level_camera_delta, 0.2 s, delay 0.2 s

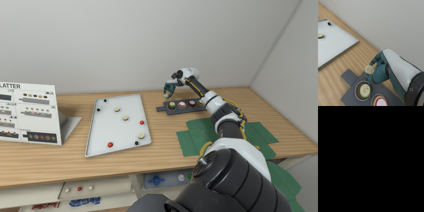R 65 503 672, -30 94 -17, -50 0 87, 17, tips 15 23 125, 15 67 126, 7 44 67, -10 41 59, -22 41 54. Base. Head -46 40. Camera 586, 2 67 74, 100 -3 0

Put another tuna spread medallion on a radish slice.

R589506478500467501485t500506499i501494499m500500501r500500500l500500500 B500500500
